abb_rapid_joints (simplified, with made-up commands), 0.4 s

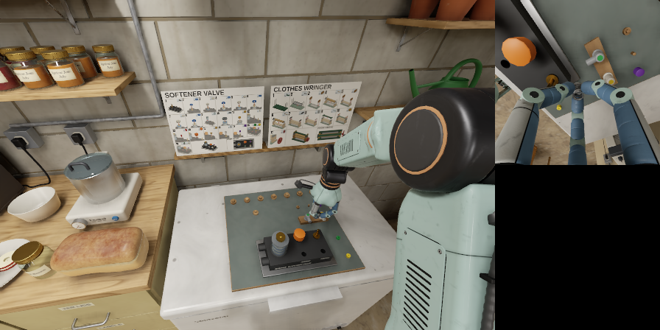R joints 15 22 107 2 44 43, 447 -119 129, 1 0 -100, 51 -86 1, 11, tips 0 -13 146, 12 7 147, -12 7 147. Torso joints 291. Base. Camera 56 197 704, 77 -12 -63, -15 -99 0
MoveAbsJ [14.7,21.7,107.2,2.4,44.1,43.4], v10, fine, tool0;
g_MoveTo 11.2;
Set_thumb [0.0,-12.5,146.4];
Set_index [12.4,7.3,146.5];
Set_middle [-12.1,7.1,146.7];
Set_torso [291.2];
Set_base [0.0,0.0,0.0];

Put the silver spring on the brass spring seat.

MoveAbsJ [14.5,15.9,116.3,2.5,41.3,43.4], v150, fine, tool0;
g_MoveTo 0.0;
Set_thumb [0.0,-7.8,144.1];
Set_index [6.1,3.5,143.1];
Set_middle [-5.4,3.3,143.1];
Set_base [-0.1,0.0,0.0];
